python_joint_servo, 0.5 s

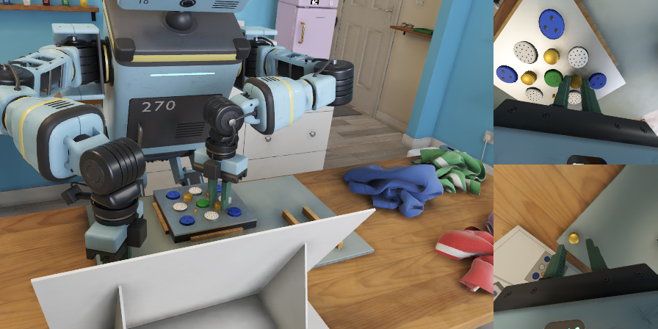R joints 125 30 -101 66 -83 84 -22, 642 -248 61, -1 -2 -100, -84 54 0, 37. L joints 125 14 -99 101 91 -81 -146, 456 3 51, 2 0 -100, 79 61 2, 20. Torso joints 353. Base. Camera 1213 -309 557, -80 40 -44, 41 91 8
right.servo_j([2.185, 0.526, -1.767, 1.145, -1.454, 1.470, -0.391])
right.gripper.move(0.037)
left.servo_j([2.178, 0.248, -1.724, 1.765, 1.590, -1.422, -2.544])
left.gripper.move(0.020)
torso.move(0.353)
base.move(0.000, 0.000, 0.000)

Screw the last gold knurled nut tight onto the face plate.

right.servo_j([2.189, 0.527, -1.766, 1.148, -1.454, 1.472, -0.390])
left.servo_j([2.196, 0.242, -1.737, 1.764, 1.608, -1.421, -2.143])
left.gripper.move(0.035)
torso.move(0.352)
